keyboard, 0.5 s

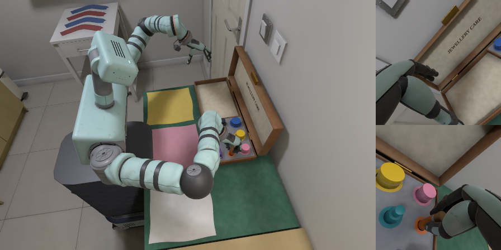R 138 814 472, 1 100 -1, 96 -2 -30, 11, tips 13 26 105, 18 50 105, 3 49 105. L 10 621 839, 0 100 0, -99 0 -13, 81, tips 13 10 103, 18 -89 104, 3 -90 105. Base. Camera 883, -5 80 60, 100 7 0

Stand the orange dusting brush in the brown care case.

R> a1 f8 x11
